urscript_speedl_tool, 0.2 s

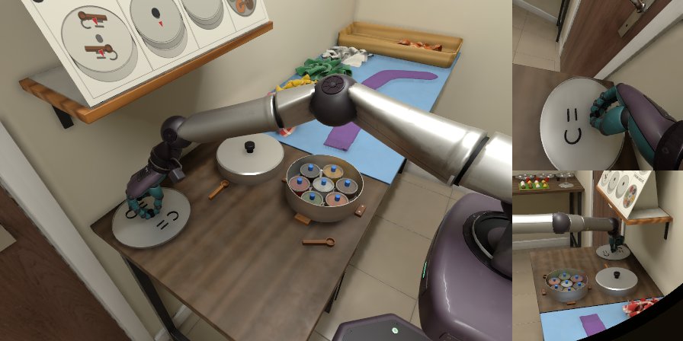R -288 600 511, 0 100 0, -93 0 -36, 7, tips 15 36 124, 24 59 125, 6 58 125, -10 40 60, -21 40 55. Base. Camera 1465, -2 67 74, 100 3 0

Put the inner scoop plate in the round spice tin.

speedl(in_tool([0.000, -0.004, -0.019, 0.00, 0.00, 0.00]), a=5)
rq_move(255)
set_thumb([0.000, 0.000, 0.000])
set_index([0.000, 0.000, 0.000])
set_middle([0.000, 0.000, 0.000])
set_ring([0.000, 0.004, -0.008])
set_little([-0.002, 0.004, -0.006])
set_base([0.000, 0.000, 0.00])
